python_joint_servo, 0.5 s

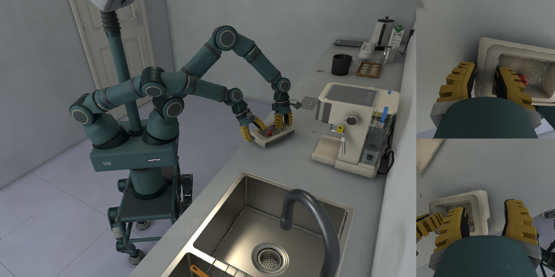R joints -74 83 27 61 114 -44 99, 140 556 869, 27 48 -83, 48 -82 -31, 57. L joints 122 25 30 97 7 38 107, 36 713 838, 25 9 -96, 51 -86 5, 31. Torso joints 19. Camera 1173 344 1550, -83 0 -55, 4 100 -7
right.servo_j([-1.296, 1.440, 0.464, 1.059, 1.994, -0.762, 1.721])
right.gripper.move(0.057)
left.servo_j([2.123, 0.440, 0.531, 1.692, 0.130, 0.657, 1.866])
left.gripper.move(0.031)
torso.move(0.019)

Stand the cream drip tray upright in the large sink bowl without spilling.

right.servo_j([-1.300, 1.468, 0.447, 1.063, 1.973, -0.728, 1.753])
right.gripper.move(0.056)
left.servo_j([2.104, 0.398, 0.535, 1.774, 0.149, 0.609, 1.882])
left.gripper.move(0.026)
